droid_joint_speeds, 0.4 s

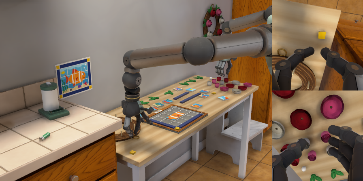R joints 100 33 -126 61 -66 22 39, 654 -360 826, 1 1 -100, 15 99 1, 39, tips 0 -29 145, 23 27 146, 0 27 146, -23 27 146. L joints 103 84 -116 77 -76 5 6, 414 650 816, 1 0 -100, -21 98 -1, 11, tips 0 15 145, 23 -100 132, 0 -14 147, -23 -100 131. Torso joints 671. Base. Camera -526 1436 1410, 72 -62 -32, -66 -75 -3

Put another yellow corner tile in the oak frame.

[0.00, 0.00, 0.00, 0.00, 0.00, 0.00, 0.00, 0.69, 0.000, 0.000, 0.000, 0.000, 0.000, 0.000, 0.000, 0.000, 0.000, 0.000, 0.000, 0.000, -0.20, -0.07, -0.06, -0.08, 0.23, 0.06, 0.06, 0.91, 0.000, 0.000, 0.000, 0.000, 0.000, 0.000, 0.000, 0.000, 0.000, 0.000, 0.000, 0.000, 0.000, 0.000, 0.000, 0.000]
